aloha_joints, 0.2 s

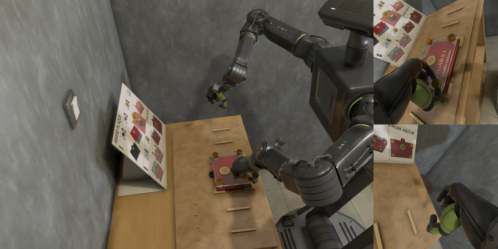R joints 113 55 -125 124 -121 88 -59, 442 -303 129, 1 0 -100, 64 -77 1, 21, tips 17 22 106, 17 72 108, 7 43 74, -10 41 65, -21 39 60. L joints 97 43 -123 125 -138 38 -121, 389 76 46, -1 -1 -100, -67 74 0, 11, tips 19 -29 107, 18 -64 108, 7 -45 63, -10 -43 56, -22 -42 51. Torso joints 418. Base. Camera 550 970 992, 2 -80 -59, -99 6 -11
[1.684, 0.751, -2.143, 2.189, -2.404, 0.665, -2.110, 0.11, 0.019, -0.029, 0.107, 0.018, -0.064, 0.108, 0.007, -0.045, 0.063, -0.010, -0.043, 0.056, -0.022, -0.042, 0.051, 1.979, 0.962, -2.179, 2.164, -2.111, 1.537, -1.024, 0.22, 0.017, 0.022, 0.106, 0.017, 0.072, 0.108, 0.007, 0.043, 0.074, -0.010, 0.041, 0.065, -0.021, 0.039, 0.060, 0.418, 0.000, 0.000, 0.000]

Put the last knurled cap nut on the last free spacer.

[1.562, 0.736, -2.011, 2.261, -2.539, 0.987, -1.781, 0.19, 0.018, -0.023, 0.108, 0.017, -0.070, 0.108, 0.007, -0.044, 0.067, -0.010, -0.042, 0.058, -0.022, -0.041, 0.052, 1.980, 0.963, -2.179, 2.164, -2.109, 1.538, -1.026, 0.22, 0.017, 0.022, 0.106, 0.016, 0.072, 0.108, 0.007, 0.044, 0.073, -0.010, 0.041, 0.066, -0.021, 0.039, 0.060, 0.418, 0.000, 0.000, 0.000]
